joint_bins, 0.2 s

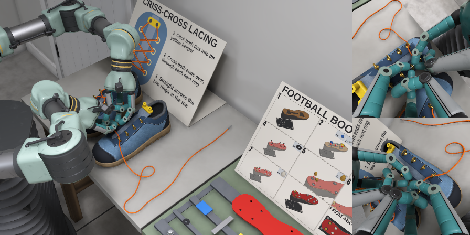R joints 105 14 -101 130 -158 96 57, 471 44 97, 65 26 -72, -54 -50 -67, 7, tips 0 24 111, 6 1 145, -5 1 145. L joints 92 34 -82 95 -93 92 -122, 487 57 97, -16 -49 -86, -87 -34 35, 18, tips 0 -28 101, 10 -6 146, -10 -6 146. Torso joints 203. Base. Camera 543 -878 1000, 9 71 -70, 99 -13 0

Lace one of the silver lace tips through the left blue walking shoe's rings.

128 128 128 128 128 128 128 28 128 128 128 128 128 128 128 128 128 128 128 128 128 128 128 128 0 128 128 129 128 128 128 128 128 128 128 128 128 128
